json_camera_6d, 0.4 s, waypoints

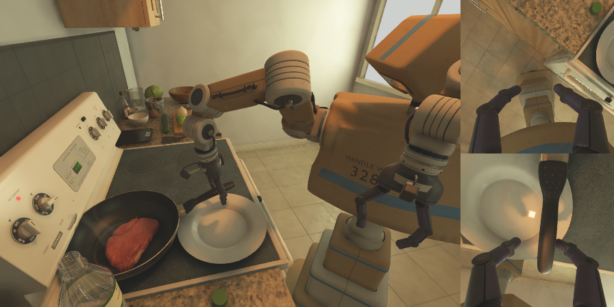R -37 125 702, 17 80 57, -44 -46 77, 56, tips 0 -36 146, 0 37 147. L 305 157 451, -16 90 40, -77 -37 52, 55, tips 0 36 146, 0 -35 147. Camera 552, -1 -86 -51
{"right": {"position": [-0.037, 0.125, 0.702], "rotation": [-0.883, 0.384, -0.271, -0.438, -0.461, 0.772], "gripper": 0.056, "thumb": [0.000, -0.036, 0.146], "index": [0.000, 0.037, 0.147]}, "left": {"position": [0.305, 0.157, 0.451], "rotation": [-0.618, 0.223, -0.754, -0.769, -0.371, 0.520], "gripper": 0.055, "thumb": [0.000, 0.036, 0.146], "index": [0.000, -0.035, 0.147]}}

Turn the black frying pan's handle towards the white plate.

{"right": {"position": [-0.018, 0.164, 0.635], "rotation": [-0.962, 0.271, -0.022, -0.161, -0.505, 0.848], "gripper": 0.054, "thumb": [0.000, -0.036, 0.146], "index": [0.000, 0.034, 0.147]}, "left": {"position": [0.294, 0.159, 0.439], "rotation": [-0.655, -0.010, -0.755, -0.670, -0.454, 0.588], "gripper": 0.056, "thumb": [0.000, 0.036, 0.146], "index": [0.000, -0.036, 0.147]}}
